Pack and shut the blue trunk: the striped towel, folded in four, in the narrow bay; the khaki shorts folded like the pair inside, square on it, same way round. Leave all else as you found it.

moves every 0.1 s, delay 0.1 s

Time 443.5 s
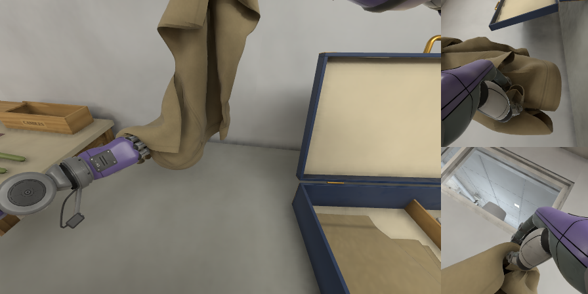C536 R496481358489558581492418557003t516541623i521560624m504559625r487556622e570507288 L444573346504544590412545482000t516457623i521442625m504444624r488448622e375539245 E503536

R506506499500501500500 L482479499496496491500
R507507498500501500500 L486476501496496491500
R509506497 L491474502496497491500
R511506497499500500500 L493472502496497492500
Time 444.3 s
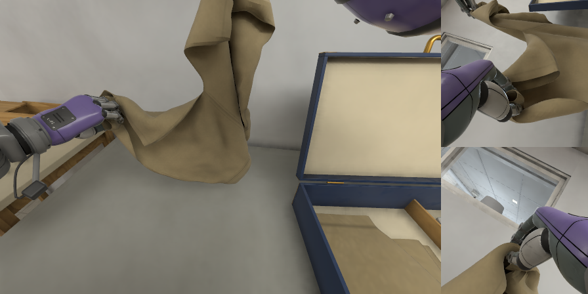C536 R503487356490559580493419558003t516541623i521560624m504559625r487556622e577510287 L435553347507552585428562469000t515457623i521442625m504444624r488448622e374536237 E503536

R509506496498500500500 L493474502496496492500
R510506496 L493472502496497491500
R510506496 L492471502496497491500
R510506496499500500500 L493471502496497491500
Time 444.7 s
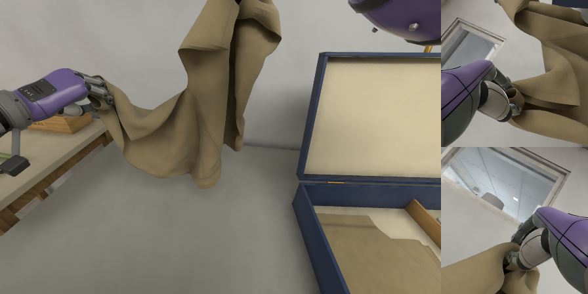C536 R507490355490560579493420560003t516541623i521560624m504559625r487556622e581511285 L432542348510556582438568461000t515457623i521442625m504444624r488448622e374535237 E503536

R511506496 L493471503496496491500
R510507496499500499500 L492471503497496491500
R510507497 L492471502497497491500
R510507497499500500500 L492471502496497491500
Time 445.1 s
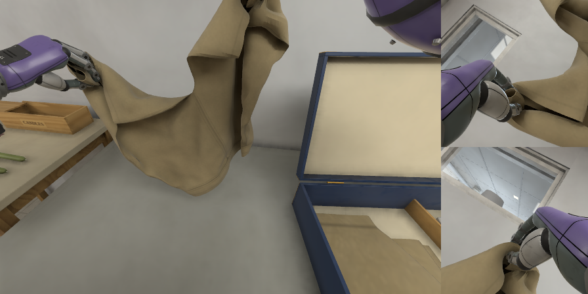C536 R512493353490561578492421561003t516541623i521560624m504559625r487556622e587514283 L429527350514559579451574453000t515457623i521443625m504444624r488448622e374533238 E503536

R510506497498500500500 L493472503496496491500
R510507496 L492472503496496491500
R511507496499500500500 L492472502496496491500
R510507496499500500500 L492472502497496492500
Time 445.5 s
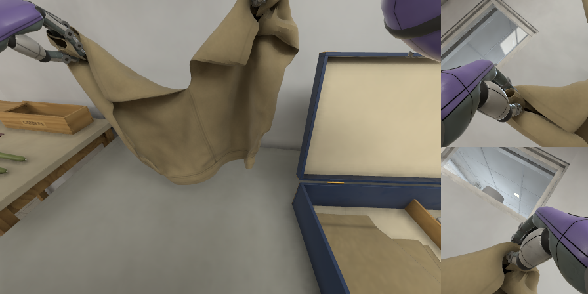C536 R516496352490563577492422562003t516541623i521559624m504559625r487556622e590516281 L426517351518562576463576447000t515457623i521443625m504444624r488448622e374531240 E503536

R510506496e509501493 L492471503497497492500e503489506
R510506496499500500500 L492472503496497491500
R510506497 L493471502497496491500
R508506498499500500500 L494479502497497493500
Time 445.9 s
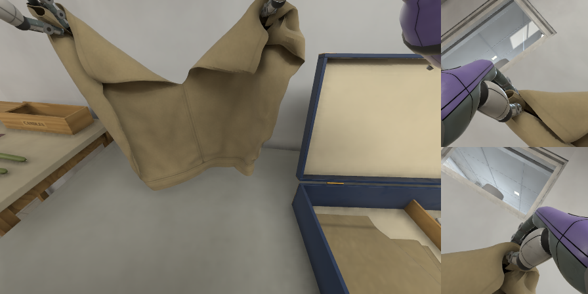C536 R521500350490564576492423563003t516541623i521559624m504559625r487556622e594518279 L423505352522564574476577441000t515457623i521443625m504444624r488448622e375528243 E503536

R504502498 L497489501
R501500499
hold
hold
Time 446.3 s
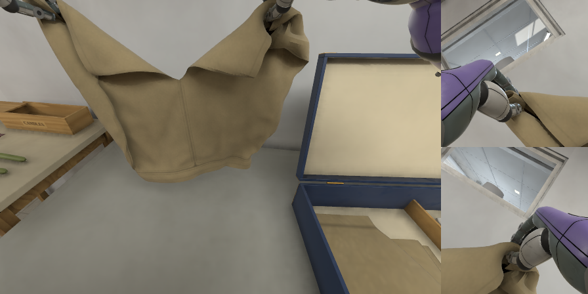C536 R522501350490564576492423564003t516541623i521559624m504559625r487556622e596519278 L422501352524564573480577439000t515457623i521443625m504444624r488448622e376526245 E503536

hold
hold
hold
hold
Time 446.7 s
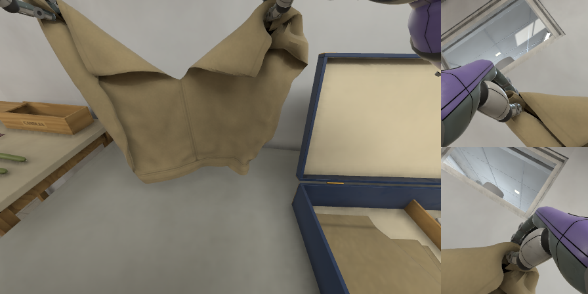C536 R522501350490564576492423564003t516541623i521559624m504559625r487556622e596519278 L422501352524564573480577439000t515457623i521443625m504444624r488448622e376526245 E503536

hold
hold
hold
hold
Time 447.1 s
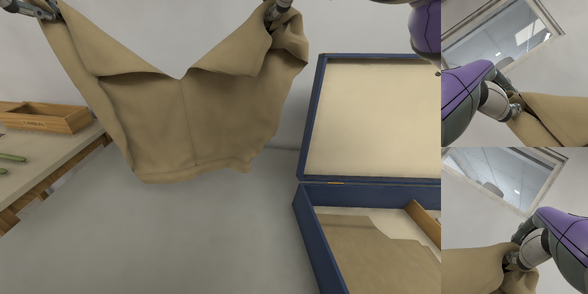C536 R522501350490564576492423564003t516541623i521559624m504559625r487556622e596519278 L422501352524564573480577439000t515457623i521443625m504444624r488448622e376526245 E503536

hold
B500501500
B500505500
B500511500
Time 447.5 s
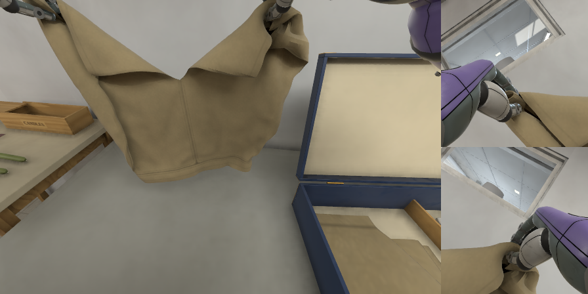C536 R522501350490564576492423564003t516541623i521559624m504559625r487556622e596519278 L422501352524564573480577439000t515457623i521443625m504444624r488448622e376526245 E503536

B500516500
B500521500
B500525500
B500528500
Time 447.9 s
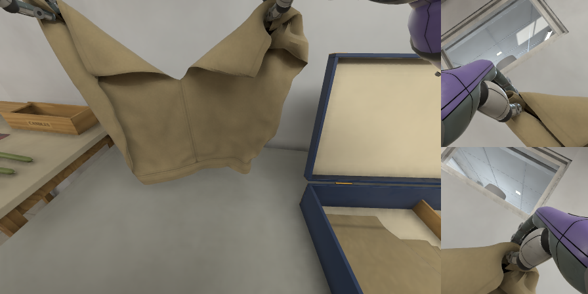C536 R522501350490564576492423564003t516541623i521559624m504559625r487556622e597519278 L422501352524564573480577439000t515457623i521443625m504444624r488448622e377526245 E503536

B500532500
B500534500
B500535500
B500535500
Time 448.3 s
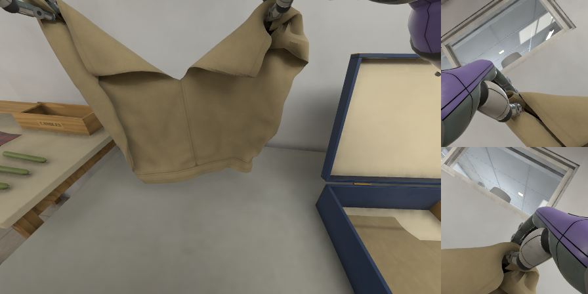C536 R522501350490564576492423564003t516541623i521559624m504559625r487556622e596519278 L422501352524564573480577439000t515457623i521443625m504444624r488448622e376526245 E503536

B500536500
B500535500
B500534500
B500531500
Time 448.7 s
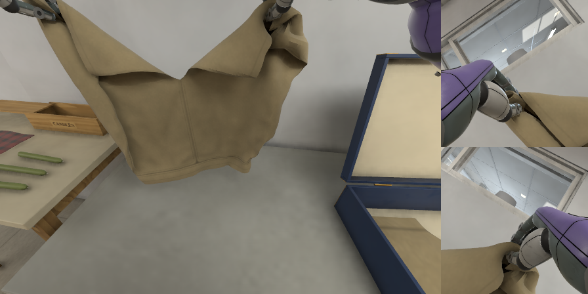C536 R522501350490564576492423564003t516541623i521559624m504559625r487556622e598519278 L422501352524564573480577439000t515457623i521443625m504444624r488448622e378526245 E503536

B500528500
B500525500
B500520500
B500515500
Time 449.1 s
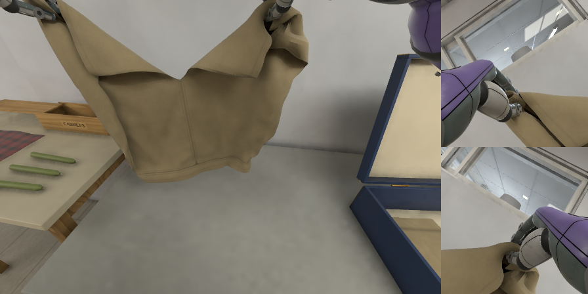C536 R522501350490564576492423564003t516541623i521559624m504559625r487556622e598519278 L422501352524564573480577439000t515457623i521443625m504444624r488448622e377526245 E503536

B500510500
hold
hold
hold
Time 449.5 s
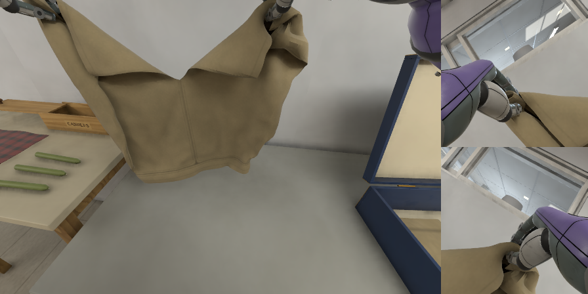C536 R522501350490564576492423564003t516541623i521559624m504559625r487556622e596519278 L422501352524564573480577439000t515457623i521443625m504444624r488448622e376526245 E503536

hold
hold
hold
hold
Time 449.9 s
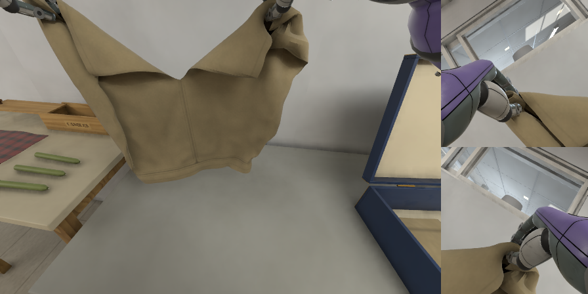C536 R522501350490564576492423564003t516541623i521559624m504559625r487556622e596519278 L422501352524564573480577439000t515457623i521443625m504444624r488448622e376526245 E503536

hold
hold
hold
hold
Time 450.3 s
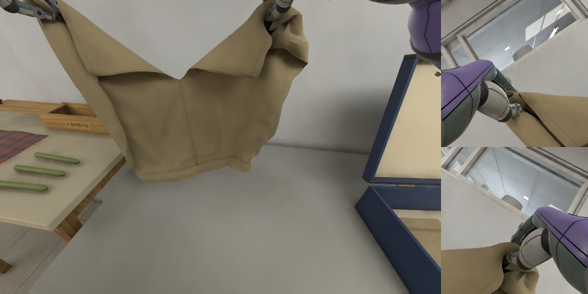C536 R522501350490564576492423564003t516541623i521559624m504559625r487556622e596519278 L422501352524564573480577439000t515457623i521443625m504444624r488448622e376526245 E503536

hold
hold
hold
hold
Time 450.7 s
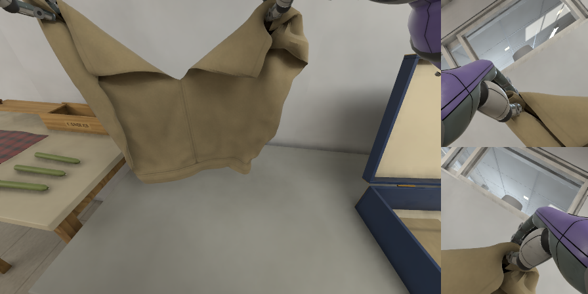C536 R522501350490564576492423564003t516541623i521559624m504559625r487556622e596519278 L422501352524564573480577439000t515457623i521443625m504444624r488448622e376526245 E503536

hold
hold
hold
hold
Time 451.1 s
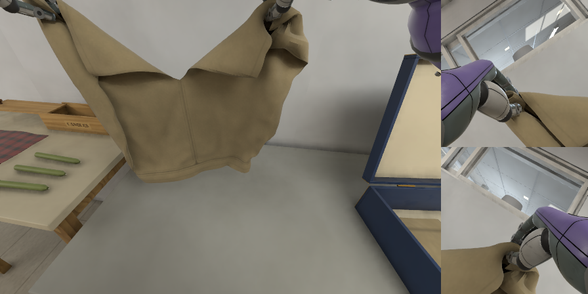C536 R522501350490564576492423564003t516541623i521559624m504559625r487556622e596519278 L422501352524564573480577439000t515457623i521443625m504444624r488448622e376526245 E503536

hold
hold
hold
hold
hold
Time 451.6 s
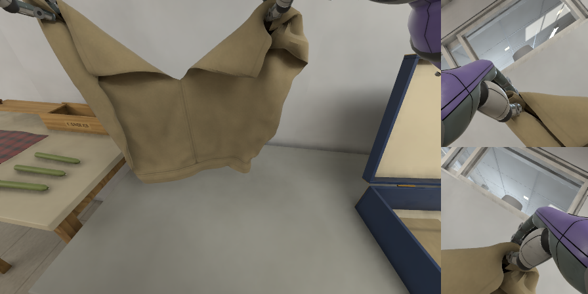C536 R522501350490564576492423564003t516541623i521559624m504559625r487556622e596519278 L422501352524564573480577439000t515457623i521443625m504444624r488448622e376526245 E503536

hold
hold
hold
hold
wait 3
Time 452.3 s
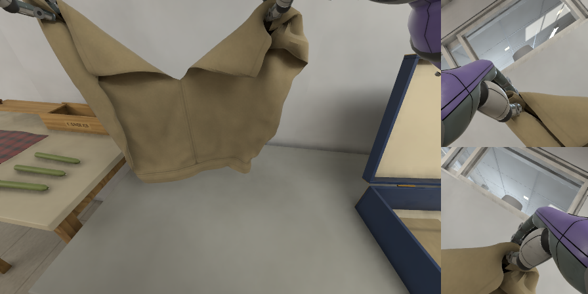C536 R522501350490564576492423564003t516541623i521559624m504559625r487556622e596519278 L422501352524564573480577439000t515457623i521443625m504444624r488448622e376526245 E503536

hold
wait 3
R507505505499500500500 L506502506499500500500
R513510511 L512505513
R517513515498500500500 L516506517499500501500
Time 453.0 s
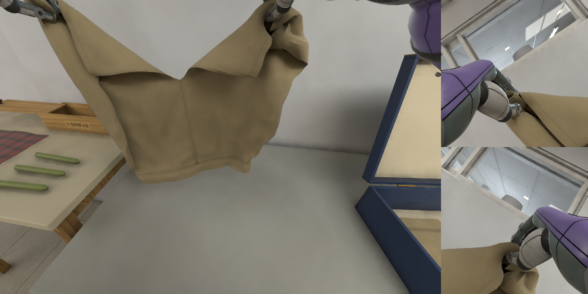C536 R523502350490565576492424564003t516541623i521559624m504559625r487556622e597520278 L423501353524564573480576439000t515457623i521443625m504444624r488448622e377526246 E503536

R517513515 L515505516498500501500
R515512513499500499500 L513505515
R515513513498500499500 L513505514499499500500
R516512513 L513505515499499501500
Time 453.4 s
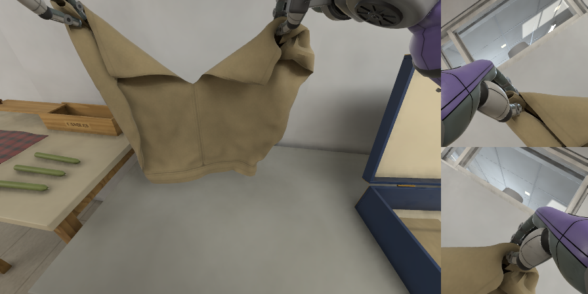C536 R530507357491566574492425566003t516541623i521559624m504559625r487556622e600524275 L429504360524566571479575437000t515457623i521443625m504444624r488448622e379524253 E503536

R516513514499500500500 L514505516498500501500
R516513514499500500500 L514505515
R516512513498500500500 L513505514499500500500
R515511513e505502495 L513505515499500501500
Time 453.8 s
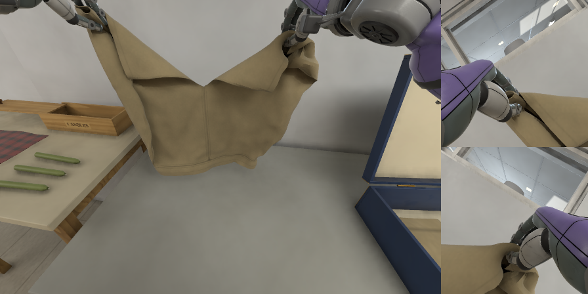C536 R537513363491568572491427568003t516541623i521559624m504559625r487556622e603528273 L435506367523568569479573435000t515457623i521443625m504444624r488448622e383522260 E503536

R516513514499500500500 L514505515499500501500
R516513513498500500500 L514505515498499500500
R514513511 L513506513498499500500
R509511502498499499500 L507507503499501501500
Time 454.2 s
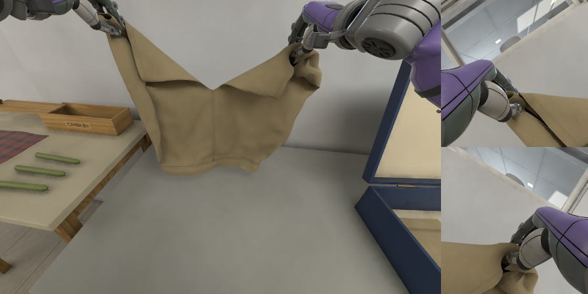C536 R545520369491571570491429570003t516541623i521559624m504559625r487556622e605530271 L442510374522571567479571433000t515457623i521443625m504444624r488448622e388520268 E503536

R503511493498497499500 L502510493498502501500
R499510487498495500500 L499510487498502501500
R500510487498495500500 L498510487498502501500e493500489
R500510488498496500500 L499511488498502501500
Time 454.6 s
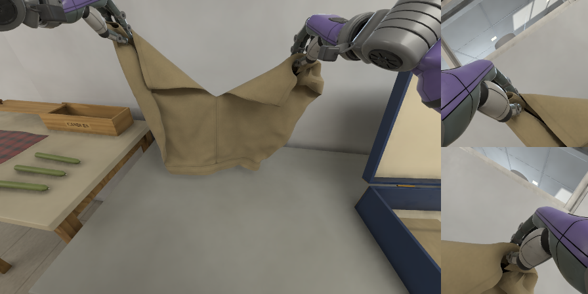C536 R546525366488573568487431571003t516541623i521559624m504559625r487556622e609532268 L443514372523573565476569431000t515457623i521443625m504444624r488448622e386521265 E503536

R500511488497496499500 L499510487498503500500
R500511487497495499500 L499511487498503501500
R500511487498495500500 L499511487498502501500
R500511487498495500500 L500511488497502501500
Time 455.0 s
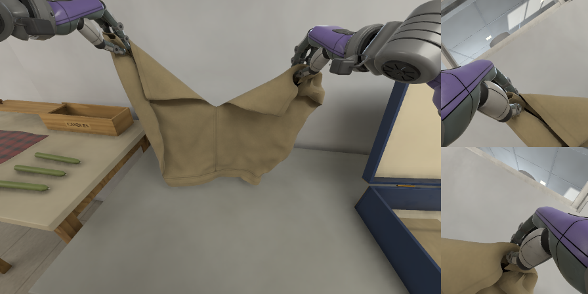C536 R546529362485575564482434573003t516541623i521559624m504559625r487556621e611533264 L443518367524574562473567431000t515457623i521443625m504444624r488448622e384523262 E503536

R500510488497495499500 L499511488497503501500
R500514486496495498500 L499514486497504502500
R499516484496495498500 L499516484496504503500
R499516484495495497500 L499516483495505503500
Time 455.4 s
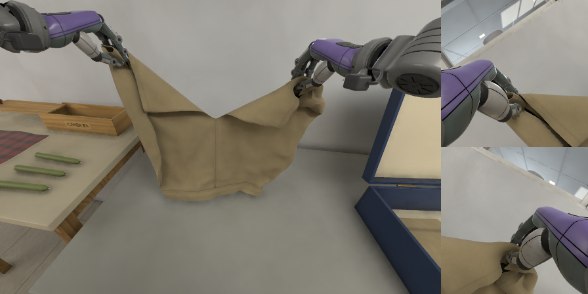C536 R545535356481578560476437574003t516541623i521559624m504559625r487556621e614534260 L443524361525577558469563429000t515457623i521443625m504444624r488448622e381525258 E503536

R499516484494495497500 L500516484495505503500
R500516484494495497500 L499517484495505503500
R500517483495495497500 L499518484495505504500
R500517483495495497500e506499489 L499518484495505504500
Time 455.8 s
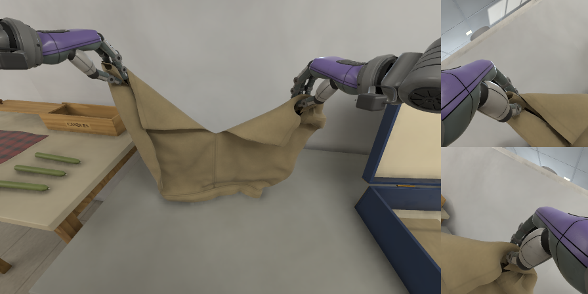C536 R545542348480583552467444576003t517541623i521559624m504558625r487556621e617535255 L443532353525582551461557428000t515457623i521443625m504444624r488447622e379527253 E503536

R499515485495495498500e504497491 L500516485495505503500e498501492
R499508491497497499500 L499508491e498498494
L500501496499501501500e499499498
hold
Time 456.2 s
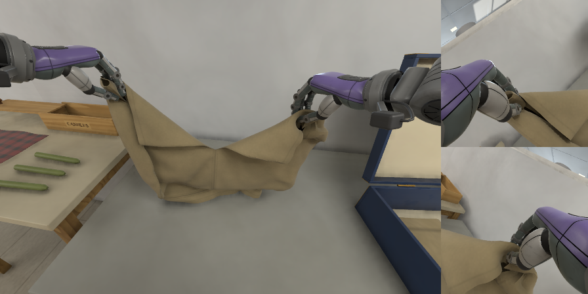C536 R545548342480586546461450577003t517541623i521559624m504558625r487556621e618534251 L442537347525586544454551427000t515457623i521443625m504444624r488447622e377528250 E503536

hold
hold
R500507493498498498500 L499507493498503501500
R500514486495495497500 L499515487496505502500
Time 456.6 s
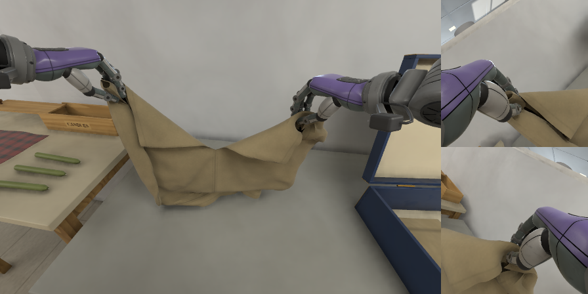C536 R545549342480587546461450577003t517541623i521559624m504558625r487556621e618534251 L442538347524587544453550427000t515457623i521443625m504444624r488447622e377528250 E503536

R499517484494495497500 L499518484495505503500
R499517484495495497500 L499517484495505504500
R499518483495495497500 L499517484495505504500
R499517484495495498500 L500517484495505503500
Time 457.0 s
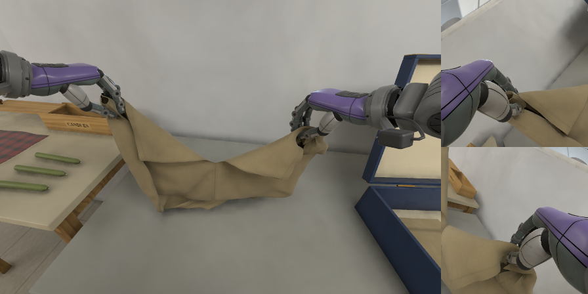C536 R544556335481591538453458578003t517541623i521559624m504558625r487556621e620535248 L442545340523590536446543428000t515457623i521443625m504444624r488447622e376530247 E503536

R499517484495495497500 L500518483495505503500
R499516484495495497500 L499517484495505504500
R499517483494494497500 L499517484495505504500
R499517484494494497500 L499518483494505503500
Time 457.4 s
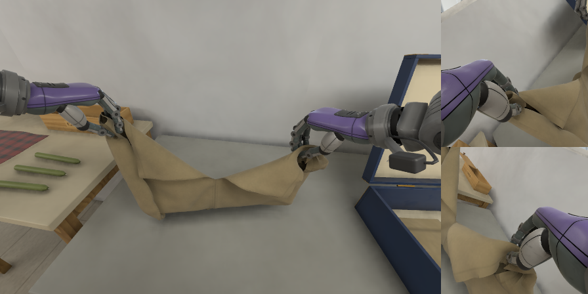C536 R544563328482594530446465577003t517541623i521559624m504558625r487556621e621536245 L441553333521594528438535429000t515457623i521443625m504444624r488447622e375532243 E503536

R499517484494495497500 L500518483494505503500
R499517484495495497500 L500518484495505504500
R499517484495495497500 L499517484495505504500
R499517484495495497500 L499517484495505503500
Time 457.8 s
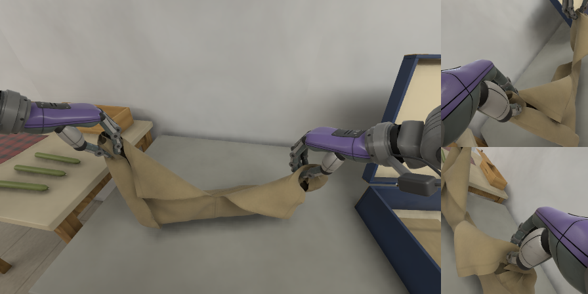C536 R544572319485597520437475574003t517541623i521559624m504558625r487556621e622537242 L441562325517597518431525432000t515457623i521443625m504444624r488447622e374533240 E503536

R499517485496495497500 L500518486497506503500
R499518487497495498500 L500519487498505503500
R499519488498495498500 L499520488498505503500
R499518488498495498500 L500520488498505502500
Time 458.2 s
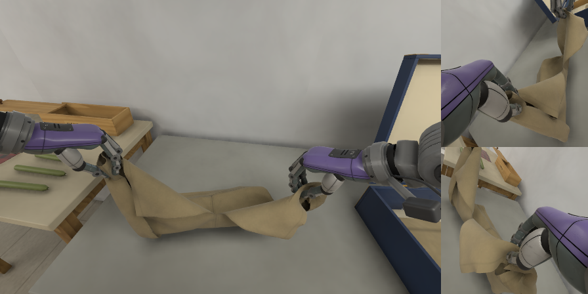C536 R543580313487598513431482570003t517541623i521559624m504558625r487556621e622538240 L441571318513598512424518437000t515457623i521443625m504444624r488447622e374535237 E503536

R499518488498495498500 L500519488498505502500
R499519488498495497500 L499520488498505503500
R500519488498495497500 L500520488498505503500
R499518488498495498500 L500520488498505502500
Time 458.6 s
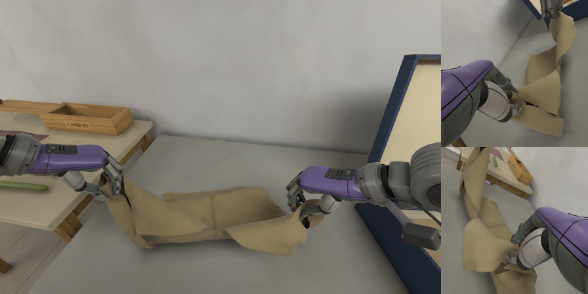C536 R543589308490599510425486565003t517541623i521559624m504558625r487556621e623540239 L440580313511599509419514443000t515457623i521443625m504444624r488447622e373536235 E503536

R499519487498495498500 L500520487498505503500
R499518488498495497500 L499519488499505503500
R499518488498495497500e500500501 L499519488499505502500
R499518488498495498500 L500520487498505502500
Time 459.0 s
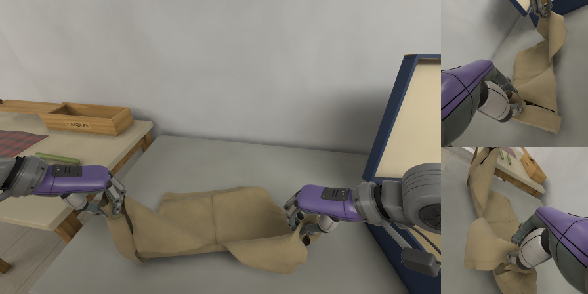C536 R543597302494600506420491559003t517541623i521559624m504558625r487556621e623541239 L440588307507600506415509449000t515457623i521443625m504444624r488447622e373536233 E503536

R499518488498495498500 L500520488498505503500
R499519487498495498500 L500520488498505503500
R499518488498495498500 L500519488498505503500
R499518488498495497500 L500519488498505503500
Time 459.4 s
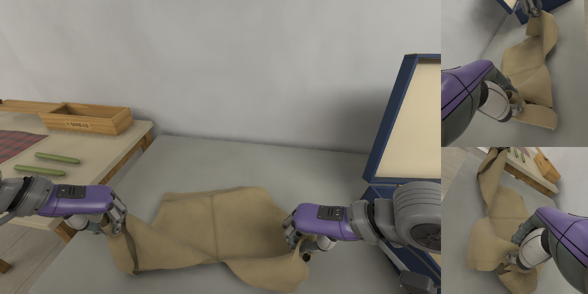C536 R542604297496600504416495554003t517541623i521559624m504558625r487556621e623542239 L440596302504600503411505455000t515457623i521443625m504444624r488447622e373537233 E503536

R499519488498495497500 L500520488499505502500
R499518488498495498500 L500519488499505502500
R500511493499497499500 L500511492
L500503498
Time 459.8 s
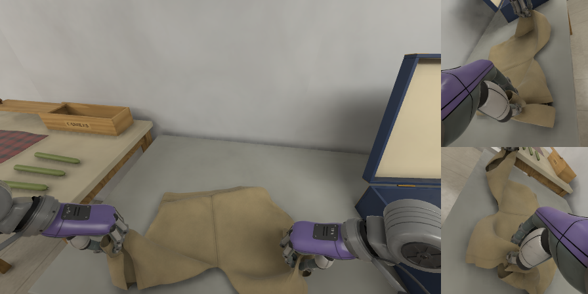C536 R542612292500600500412499548003t517541623i521559624m504558625r487556621e622544239 L440605297501600500408501461000t515457623i521443625m504444624r488447622e373537233 E503536

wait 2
L500500500
E499505
E495523
E490545
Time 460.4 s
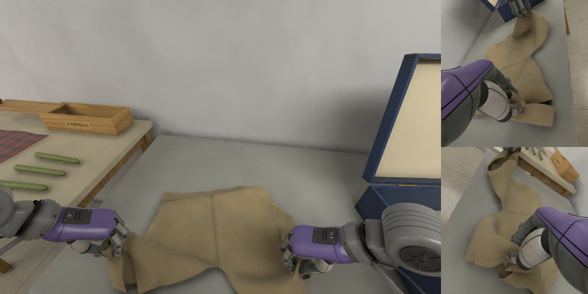C536 R542613291500600500412500547003t517541623i521559624m504558625r487556621e622545240 L440605296500600500408500462000t515457623i521443625m504444624r488447622e373537233 E503536

E488557
E490547
hold
hold
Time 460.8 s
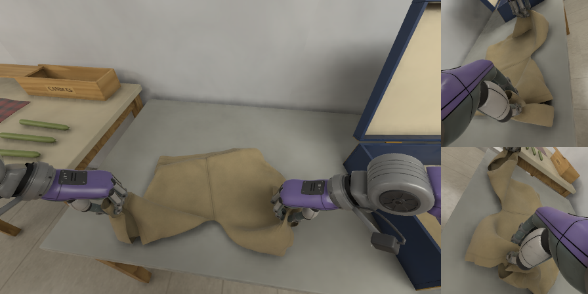C548 R539608295500600500410500543003t517541623i521559624m504558625r487556621e622540246 L437601295500600500409500458000t515457623i521443625m504444624r488447622e373533229 E501548

hold
hold
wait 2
R502502499 L497504499
R505505498 L493508498t501494498i499506498m500500499r500499500
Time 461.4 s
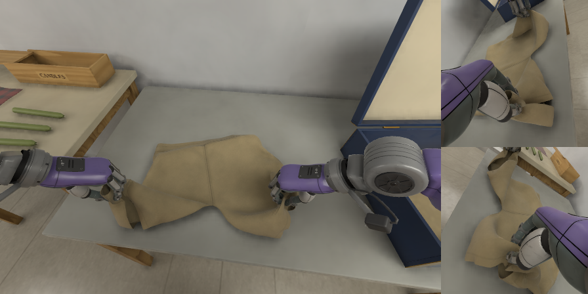C550 R539608295500600500409500542003t517541623i521559624m504558625r487556621e621539248 L436600295500600500410500457000t515457623i521443625m504444624r488447622e373532229 E500550

R506507498t499505498i500496499r500501500 L492510498t500501500i500502499m500498500r500496500
R506506498t498497500i500500501m500502500r500504500 L493510498t500507501i500498500m500497501r500493500
R506506498t498492501i500502501m500503501r500506500 L492510498t500511501i500495500m500495501r500492500
R505506498t498491501i500503501m500504501r500506500 L492509498t500510502i500496501m500497501r500495500
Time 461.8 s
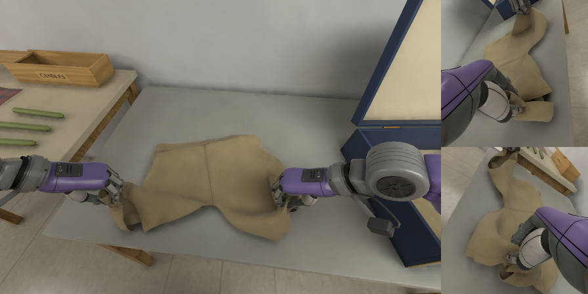C550 R541610295500600500409500542005t516539623i521560625m504559625r487558621e622540245 L433605294500600500410500457004t515461623i521442625m504442625r488442622e373532227 E500550

R505505498t499489501i500505500m500505500r500506500 L492509498t500509501i500494501m500495501r500494500
R506505498t500495501i500502500m500502500r500503500 L492509498t500504500i500497500m500497500r500497500
R506506498t500495500i500505500m500505500r500505500 L493509498t500505500i500495500m500494500r500495500
R506506498t500499500i500503500m500503500r500503500 L493510498t500501500i500499500m500498500r500499500
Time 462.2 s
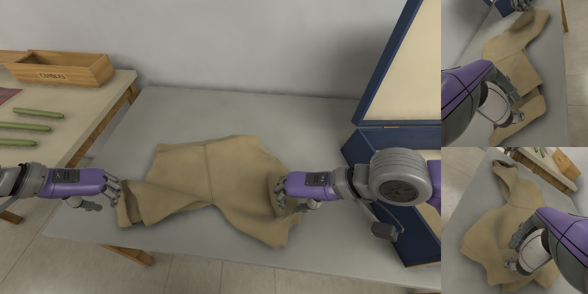C550 R544613294500600500409500542020t515529625i521564625m504564625r487564621e623539244 L429609293500600500410500457019t515470624i521436625m504437625r488436622e373533226 E500550

R506506499t500496500i500505500m500505500r500505500 L492510498t500505500i500495500m500495500r500495500
R505505499t500498500i500502500m500502500r500502500 L492509498t500502500i500498500m500498500r500498500
R503502499t500494500i500505500m500506500r500505500 L495504499t500506500i500494500m500494500r500493500
R502499499t500498500i500502500m500502500r500502500 L498500500t500502500i500498500m500498500r500498500
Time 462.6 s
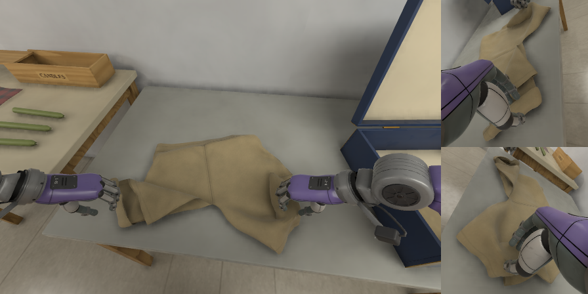C550 R546615293500600500409500542027t515526624i521568625m504568625r487569622e623539242 L426613293500600500410500457027t515474624i521432625m504432625r488432622e373533226 E500550

R502498500t500493500i500507500m500506500r500506500 L499498500t500507500i500494500m500493500r500493500
R501498500t500498500i500502500m500502500r500502500 L499497500t500502500i500499500m500498500r500499500
R501498500t500493500i500507500m500507500r500507500 L499497500t500507500i500493500m500494500r500494500
R501497500t500498500i500501500m500502500r500502500 L499498500t500502500i500498500m500499500r500499500
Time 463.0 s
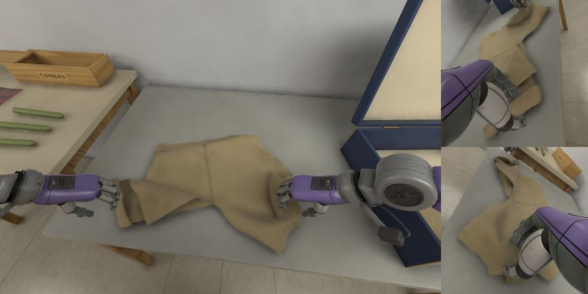C550 R547615293500600500409500542038t515521624i521573625m504573625r487574622e623539242 L426612293500600500410500457037t515479624i521427626m504427625r487426622e373533225 E500550

R501497500t500493500i500507500m500506500r500507500 L499498500t500507500i500493500m500494500r500493500
R501498500t500498500i500501500m500501500r500501500 L499498500t500501500i500499500m500499500r500498500
R501498500t501493500i500507500m500506500r500506500 L499498500t500506500i500494500m500493500r500493500
R501496501t501498500i500501500m500502500r500501500 L499496501t500501500i500499500m500498500r500499500
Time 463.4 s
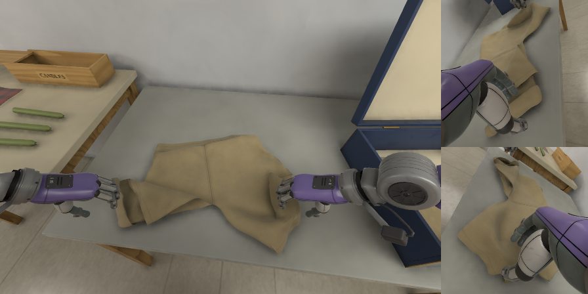C550 R547613293500600500409500542048t514515624i521578625m504578625r487579622e623538241 L425611293500600500410500457047t515484624i521422626m504422625r487422622e373532225 E500550

R501486504t500496500i500504500m500504500r500504500 L499487504t500505500i500495500m500495500r500495500
R501477507t500499500i500501500m500501500r501501500 L498479507t501502500i500498500m500499500r500499500
R502472508 L498475508m500499500
R502472508t500502500i500499500r500499500 L499475508t500499500i500501500m500501500r500501500
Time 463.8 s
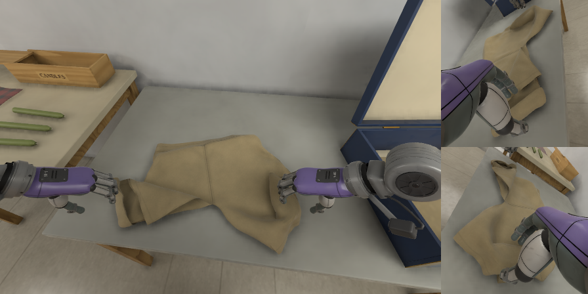C550 R548606295500600500409500542055t515512624i521582625m504582625r487582622e624536240 L425604295500600500410500457055t515488624i521418626m504418625r487418622e373532224 E500550

R501472509t500501500m500499500 L499474509t500499500
R501472509t500502500i500498500m500498500r500498500 L498474509t500498500i500502500m500502500r500502500
R501472509t500504500i500498500m500499500 L498475509t500496500i500502500
R501474508t500501500m500498500 L499477508t500499500
